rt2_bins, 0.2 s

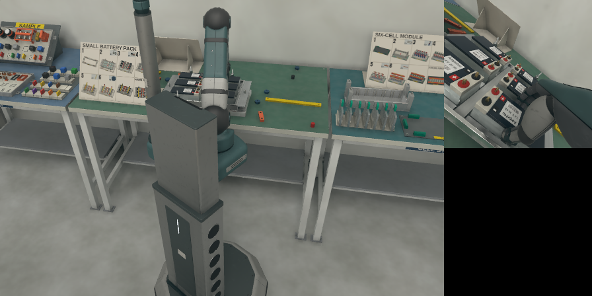R 470 358 946, -5 9 -99, 85 52 0, 49, tips 15 13 125, 21 77 126, 4 77 126. Base. Camera -758 -795 1947, 57 53 -63, 67 -74 -1

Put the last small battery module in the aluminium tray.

0 128 128 127 128 128 128 165 128 128 128 128 128 128 128 128 128 128 128 128
